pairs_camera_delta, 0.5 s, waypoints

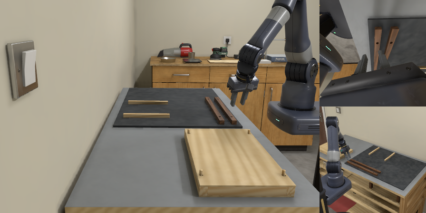R 323 -17 1252, -4 77 64, -96 14 -23, 34. Base. Camera 409, 1 -96 -27

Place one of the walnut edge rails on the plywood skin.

position x=-17 y=-20 z=+152 rotation rx=-24.1 ry=+14.0 rz=+4.9 grip=-3 | base forward=+0 left=+0 turn_left=+0.0
